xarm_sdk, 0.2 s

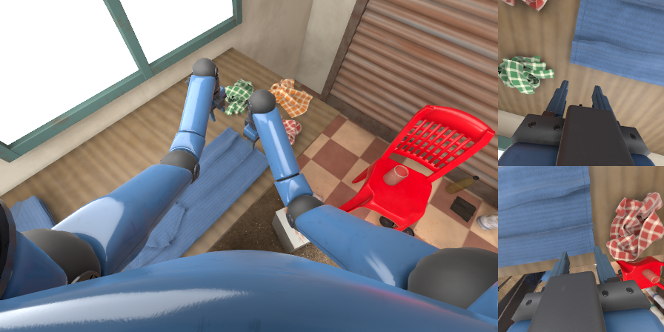R 563 -4 962, 13 5 -99, 79 -61 7, 49. L 691 156 962, 14 -1 -99, -79 60 -12, 47. Base. Camera 95 1 1633, 47 2 -88, 4 -100 0
right.set_servo_cartesian([563.4, -3.9, 961.9, 176.0, -6.7, 53.0])
right.set_gripper_position(441)
left.set_servo_cartesian([690.9, 156.3, 961.7, -173.1, 4.3, -126.9])
left.set_gripper_position(429)
base.move(0.0, 0.0, 0.0)

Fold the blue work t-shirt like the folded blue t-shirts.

right.set_servo_cartesian([563.2, -2.8, 962.1, 175.9, -6.6, 53.0])
left.set_servo_cartesian([690.4, 157.5, 962.1, -173.1, 4.2, -126.9])
base.move(-2.4, -2.0, -2.4)
